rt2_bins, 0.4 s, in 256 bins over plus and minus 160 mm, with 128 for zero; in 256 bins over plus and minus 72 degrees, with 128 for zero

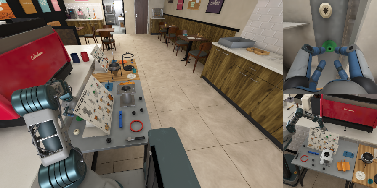R 343 -537 92, 8 -19 -98, 70 -68 19, 45, tips 0 -32 158, 33 0 158, 0 32 158, -33 0 157. Base. Head -98 39. Camera -72 79 724, -10 -77 -64, -99 13 0

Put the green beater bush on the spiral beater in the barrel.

0 131 118 103 143 135 128 183 128 128 128 128 128 128 128 128 128 128 128 128 128 128 128 128 128
